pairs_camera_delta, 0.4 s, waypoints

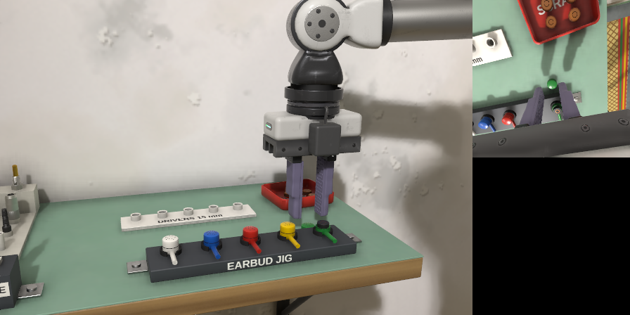R 92 63 571, 0 97 25, 96 -6 27, 26. Camera 240, 0 -97 -25

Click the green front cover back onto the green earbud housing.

position x=+1 y=+20 z=+7 rotation rx=+0.2 ry=+0.0 rz=+0.0
